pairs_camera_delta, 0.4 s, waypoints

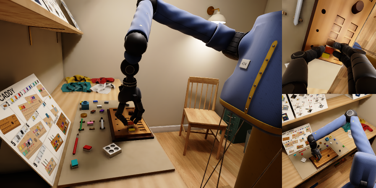R -54 126 788, -3 90 44, 83 -22 51, 23, tips 0 -23 176, 15 21 177, -15 23 178. Base. Camera 1237, 8 -95 -30

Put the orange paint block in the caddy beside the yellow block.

position x=+0 y=+6 z=+2 rotation rx=-0.5 ry=-0.4 rz=+0.0 grip=-17 thumb thumb_x=+0 thumb_y=+7 thumb_z=-2 index index_x=+0 index_y=-2 index_z=+0 middle middle_x=+0 middle_y=-7 middle_z=-2 | base forward=+0 left=+0 turn_left=+0.0
